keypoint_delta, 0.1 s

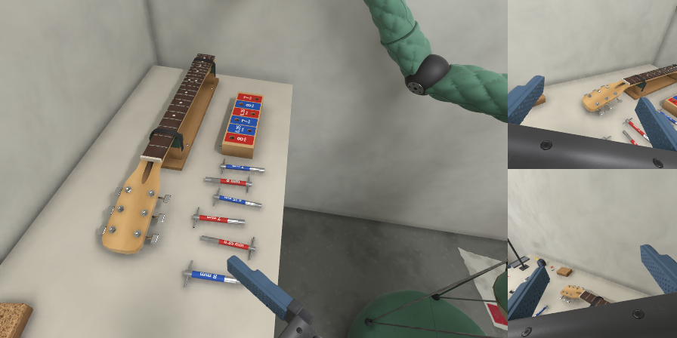R 30 67 723, -82 7 -56, -56 1 83, 110. L -35 279 73, -73 14 67, 69 9 72, 110. Camera 527, 6 74 67, 100 -8 0

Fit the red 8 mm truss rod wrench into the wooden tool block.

R500500500501499500501499500 L495491516469509467526512524
